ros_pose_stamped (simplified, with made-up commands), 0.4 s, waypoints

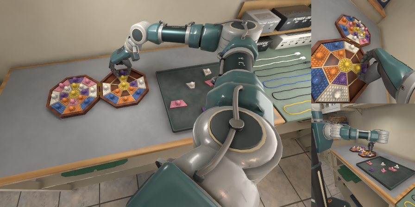R 556 -295 858, 3 0 -100, 72 69 2, 36, tips 15 21 124, 24 72 125, 6 73 125, -10 41 64, -22 39 56. Base. Head -46 57. Camera 102 -55 1344, 37 -39 -84, -72 -69 0
pose: {position: {x: 0.5562, y: -0.2951, z: 0.8583}, orientation: {x: 0.393, y: 0.919, z: 0.007, w: 0.015}}
gripper: {position: 0.0362}
thumb: {thumb_x: 0.0153, thumb_y: 0.0213, thumb_z: 0.1242}
index: {index_x: 0.0236, index_y: 0.0721, index_z: 0.1254}
middle: {middle_x: 0.0064, middle_y: 0.0729, middle_z: 0.1253}
ring: {ring_x: -0.0097, ring_y: 0.0406, ring_z: 0.0637}
little: {little_x: -0.0219, little_y: 0.0394, little_z: 0.0562}
base: {forward: 0.0000, left: 0.0000, turn_left: 0.000}
head: {pan: -0.804, tilt: 0.999}

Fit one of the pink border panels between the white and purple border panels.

pose: {position: {x: 0.4405, y: -0.3968, z: 0.8808}, orientation: {x: 0.226, y: 0.974, z: 0.003, w: 0.009}}
gripper: {position: 0.0361}
thumb: {thumb_x: 0.0154, thumb_y: 0.0218, thumb_z: 0.1242}
index: {index_x: 0.0236, index_y: 0.0725, index_z: 0.1254}
middle: {middle_x: 0.0067, middle_y: 0.0728, middle_z: 0.1255}
ring: {ring_x: -0.0097, ring_y: 0.0400, ring_z: 0.0663}
little: {little_x: -0.0206, little_y: 0.0388, little_z: 0.0601}
base: {forward: 0.0000, left: -0.0001, turn_left: 0.000}
head: {pan: -0.803, tilt: 0.998}
